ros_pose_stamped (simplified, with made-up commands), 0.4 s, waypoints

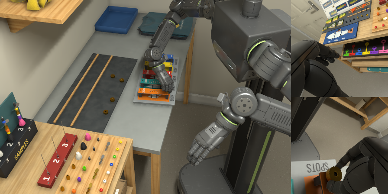R 273 -244 885, 0 0 -100, -39 92 0, 11, tips 12 22 104, 13 55 105, 6 37 62, -8 34 55, -18 33 50. L 381 389 1194, 0 0 -100, -99 -17 0, 81, tips 13 10 103, 18 -89 104, 3 -90 105, -11 -90 102, -24 -88 86. Base. Camera 698 927 1963, -19 -72 -67, -96 27 -2
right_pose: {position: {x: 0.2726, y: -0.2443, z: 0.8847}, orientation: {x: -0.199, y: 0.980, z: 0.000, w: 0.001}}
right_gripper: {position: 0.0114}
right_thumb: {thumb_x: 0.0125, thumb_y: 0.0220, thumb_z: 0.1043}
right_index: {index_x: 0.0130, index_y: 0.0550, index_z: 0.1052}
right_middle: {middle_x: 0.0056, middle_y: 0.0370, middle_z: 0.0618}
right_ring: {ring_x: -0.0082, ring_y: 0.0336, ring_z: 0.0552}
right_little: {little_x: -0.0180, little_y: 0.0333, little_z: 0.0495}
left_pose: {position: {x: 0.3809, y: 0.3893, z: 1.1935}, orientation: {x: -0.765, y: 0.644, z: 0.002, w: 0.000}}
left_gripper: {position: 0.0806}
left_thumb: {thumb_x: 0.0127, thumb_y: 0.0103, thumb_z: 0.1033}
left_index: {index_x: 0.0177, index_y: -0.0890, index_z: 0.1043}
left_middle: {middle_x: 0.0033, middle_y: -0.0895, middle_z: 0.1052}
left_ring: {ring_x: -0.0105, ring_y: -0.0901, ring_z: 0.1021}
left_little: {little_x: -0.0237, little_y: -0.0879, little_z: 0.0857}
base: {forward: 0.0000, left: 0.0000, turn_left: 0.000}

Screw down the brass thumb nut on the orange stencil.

right_pose: {position: {x: 0.2724, y: -0.2455, z: 0.8839}, orientation: {x: 0.184, y: 0.983, z: -0.003, w: -0.002}}
right_gripper: {position: 0.0000}
right_thumb: {thumb_x: 0.0148, thumb_y: 0.0357, thumb_z: 0.1000}
right_index: {index_x: 0.0150, index_y: 0.0404, index_z: 0.1011}
right_middle: {middle_x: 0.0056, middle_y: 0.0370, middle_z: 0.0576}
right_ring: {ring_x: -0.0082, ring_y: 0.0336, ring_z: 0.0512}
right_little: {little_x: -0.0176, little_y: 0.0333, little_z: 0.0468}
left_pose: {position: {x: 0.3804, y: 0.3896, z: 1.1937}, orientation: {x: -0.765, y: 0.644, z: 0.002, w: 0.001}}
